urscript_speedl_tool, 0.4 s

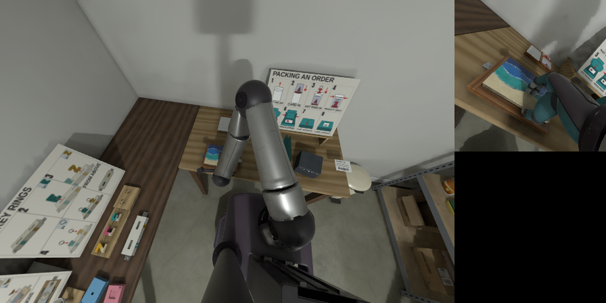R -26 795 356, -1 98 19, 13 -19 97, 32, tips 14 22 124, 24 69 125, 6 70 125, -10 43 56, -22 42 50. Base. Camera 1632, 0 88 48, 100 0 0

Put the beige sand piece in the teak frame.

speedl(in_tool([0.003, 0.002, 0.000, 0.00, 0.00, -0.02]), a=5)
rq_move(208)
set_thumb([0.000, 0.000, 0.000])
set_index([-0.002, -0.003, 0.000])
set_middle([0.000, 0.000, 0.000])
set_ring([0.000, 0.000, 0.000])
set_little([0.000, 0.000, 0.000])
set_base([0.000, 0.000, 0.000])
